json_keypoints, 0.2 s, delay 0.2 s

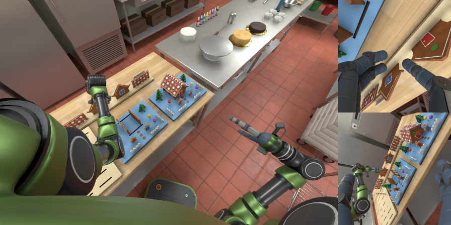R 417 -192 1247, 57 74 -36, 22 -56 -80, 126, tips 0 -75 146, 12 74 147, -12 74 147. L 512 563 1021, 14 -1 -99, -1 100 -1, 23, tips 0 21 146, 12 -20 146, -12 -20 147. Base. Camera 98 18 1773, 50 13 -86, 26 -97 0
{"right": {"points": [348.6, -280.2, 1290.3, 400.8, -150.6, 1305.2, 432.8, -232.5, 1188.5], "thumb": [0.0, -74.9, 145.6], "index": [11.5, 73.6, 146.7], "middle": [-11.5, 73.7, 146.7]}, "left": {"points": [495.4, 564.6, 1139.8, 511.7, 585.1, 1020.7, 512.0, 541.7, 1021.2], "thumb": [0.0, 20.9, 145.7], "index": [11.5, -19.7, 146.5], "middle": [-11.5, -19.6, 146.7]}, "base": [0.0, 0.0, 0.000]}

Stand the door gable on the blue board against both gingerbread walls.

{"right": {"points": [348.6, -279.6, 1290.3, 400.7, -150.0, 1305.2, 432.8, -231.8, 1188.5], "thumb": [0.0, -74.8, 145.6]}, "left": {"points": [514.4, 658.2, 1143.6, 521.8, 669.5, 1022.4, 502.7, 631.0, 1025.3], "thumb": [0.0, 20.7, 145.6], "index": [11.5, -19.8, 146.4], "middle": [-11.5, -19.7, 146.7]}, "base": [0.1, 0.0, 0.000]}
